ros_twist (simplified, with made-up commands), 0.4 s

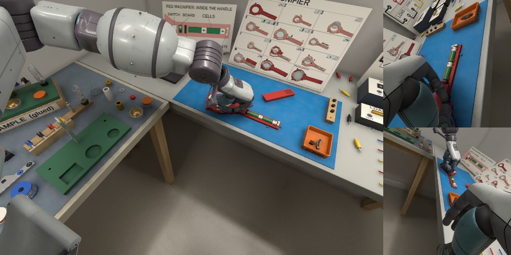R 540 -378 68, 1 20 -98, 39 90 18, 38, tips 21 29 153, 30 87 155, 6 87 154. L 665 103 15, 15 10 -98, -59 81 -1, 0, tips 24 -44 132, 27 -71 135, 9 -56 79. Base. Camera 206 34 501, 53 27 -80, 46 -89 0

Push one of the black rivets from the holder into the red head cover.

right_twist: {linear: {x: 0.000, y: 0.000, z: 0.000}, angular: {x: 0.00, y: 0.00, z: 0.00}}
right_gripper: {position: 0.038}
right_thumb: {thumb_x: 0.000, thumb_y: 0.000, thumb_z: 0.000}
right_index: {index_x: 0.000, index_y: 0.000, index_z: 0.000}
right_middle: {middle_x: 0.000, middle_y: 0.000, middle_z: 0.000}
left_twist: {linear: {x: 0.001, y: -0.006, z: 0.023}, angular: {x: 0.00, y: 0.00, z: 0.00}}
left_gripper: {position: 0.001}
left_thumb: {thumb_x: 0.000, thumb_y: 0.000, thumb_z: 0.000}
left_index: {index_x: 0.000, index_y: 0.000, index_z: 0.000}
left_middle: {middle_x: 0.000, middle_y: 0.000, middle_z: 0.000}
cmd_vel: {linear: {x: 0.000, y: 0.000}, angular: {z: 0.000}}
